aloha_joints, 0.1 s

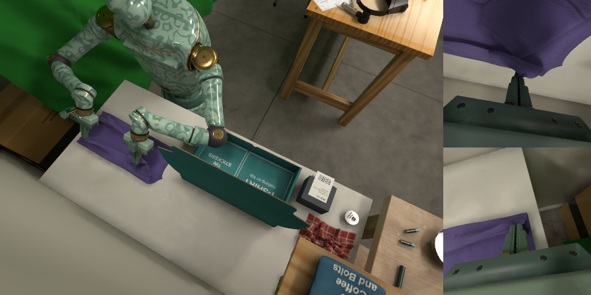R joints 80 36 -68 117 77 -114 -72, 591 -144 816, 57 -1 -82, -1 -100 1, 2. L joints 86 39 -67 119 85 -117 -72, 590 154 861, 57 0 -82, 0 100 0, 2. Torso joints 166. Base. Camera 756 622 1864, -36 -17 -92, -47 88 2
[1.500, 0.675, -1.163, 2.077, 1.490, -2.046, -1.251, 0.02, 1.400, 0.635, -1.195, 2.041, 1.340, -1.993, -1.263, 0.02, 0.166, 0.000, 0.000, 0.000]

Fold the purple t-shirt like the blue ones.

[1.475, 0.696, -1.182, 2.133, 1.472, -2.050, -1.209, 0.00, 1.396, 0.637, -1.198, 2.046, 1.336, -1.993, -1.259, 0.02, 0.166, 0.000, 0.000, 0.000]
